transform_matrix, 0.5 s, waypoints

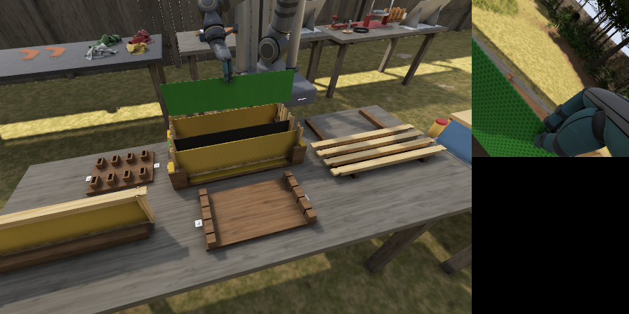R 308 -252 318, 11 5 -99, 99 -1 10, 0, tips 14 35 105, 17 46 106, 4 44 105. Base. Camera 971 -385 613, -71 16 -69, 25 97 -3
matrix: 0.002 0.994 0.105 0.308 0.999 -0.008 0.051 -0.252 0.052 0.105 -0.993 0.318; gripper: 0.000; thumb: 0.014 0.035 0.105; index: 0.017 0.046 0.106; middle: 0.004 0.044 0.105
base: 0.000 0.000 0.000

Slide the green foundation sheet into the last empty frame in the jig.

matrix: 0.001 0.995 0.098 0.291 0.999 -0.005 0.050 -0.252 0.050 0.098 -0.994 0.304; thumb: 0.016 0.046 0.100; index: 0.017 0.039 0.104; middle: 0.004 0.041 0.103
